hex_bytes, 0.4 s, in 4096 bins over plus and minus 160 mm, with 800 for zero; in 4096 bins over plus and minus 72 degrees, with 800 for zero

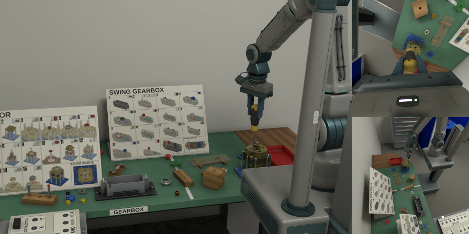R 300 572 1534, 3 100 3, -68 0 74, 31. Base. Camera 846, 1 36 93, 100 -2 0

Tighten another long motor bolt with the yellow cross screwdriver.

806801845800800800CCF800800800
